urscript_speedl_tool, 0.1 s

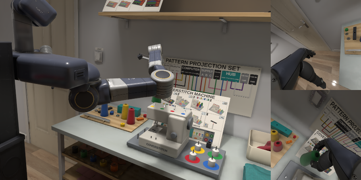R 148 276 1169, -1 100 0, 49 1 87, 34, tips 15 23 124, 24 72 125, 6 73 125, -10 43 56, -22 41 51. L -489 329 1256, 0 100 0, 18 0 -98, 96, tips 15 12 123, 21 -106 124, 4 -106 125, -13 -107 122, -28 -104 102. Base. Camera 579, 2 25 97, 100 -6 0

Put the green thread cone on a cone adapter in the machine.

speedl(in_tool([-0.233, -0.036, -0.057, -0.02, -0.01, 0.19]), a=5) # right
rq_move(203) # right
set_thumb([0.000, 0.000, 0.000]) # right
set_index([0.000, 0.000, 0.000]) # right
set_middle([0.000, 0.000, 0.000]) # right
set_ring([0.000, 0.000, 0.000]) # right
set_little([0.000, 0.000, 0.000]) # right
speedl(in_tool([0.000, 0.000, 0.000, 0.00, 0.00, 0.00]), a=5) # left
rq_move(0) # left
set_thumb([0.000, 0.000, 0.000]) # left
set_index([0.000, 0.000, 0.000]) # left
set_middle([0.000, 0.000, 0.000]) # left
set_ring([0.000, 0.000, 0.000]) # left
set_little([0.000, 0.000, 0.000]) # left
set_base([0.000, 0.000, 0.00])
